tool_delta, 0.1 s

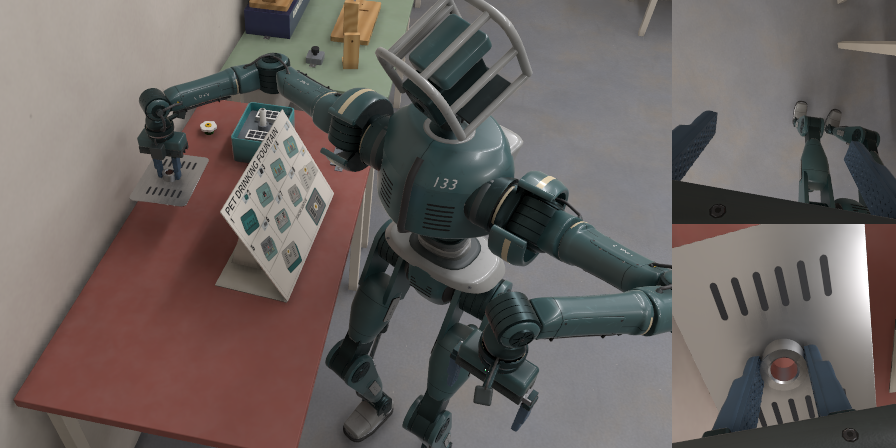R -401 1097 1311, 2 100 -1, 98 -2 -18, 35. L 263 926 560, 0 100 0, -76 0 65, 110. Base. Camera 1268, 2 70 72, 100 -3 0

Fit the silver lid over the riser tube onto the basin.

R553510475499500502466 L500500501 B500500500
